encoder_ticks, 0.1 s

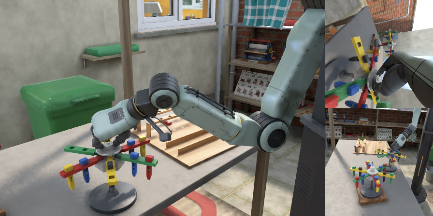R joints -101 17 107 -31 -78 -25, 102 605 193, 65 16 -74, -24 97 0, 13, tips 20 33 148, 21 75 150, 8 54 76, -13 52 67. Torso joints 704. Base. Camera -681 539 582, 93 -11 -34, -13 -99 -2
904,2238,3262,1698,1158,1767,13,20,33,148,21,75,150,8,54,76,-13,52,67,704,0,0,2048

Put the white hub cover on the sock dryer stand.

905,2233,3258,1698,1167,1771,0,21,43,146,22,67,148,8,54,76,-13,52,67,704,0,0,2048
